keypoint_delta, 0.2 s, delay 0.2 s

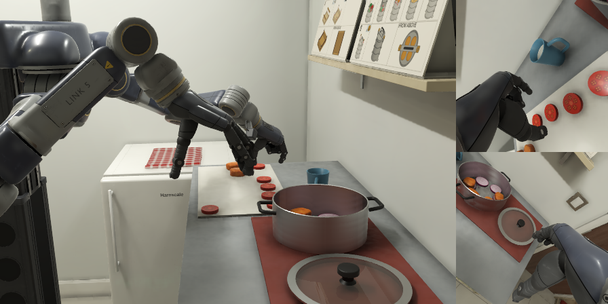R -34 219 738, 0 100 0, 98 0 22, 96, tips 15 -12 123, 21 106 124, 4 106 125, -13 107 122, -28 104 102. L 110 372 1327, -8 91 41, -98 0 -19, 44, tips 15 -6 125, 15 -87 125, 6 -44 74, -10 -40 66, -21 -39 59. Base. Camera 490, -1 25 97, 100 2 0

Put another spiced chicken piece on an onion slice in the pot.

R500500500t500500500 L466514593499500500499500501t500500500i500500500m500500500r500500500l500500500 B500500500
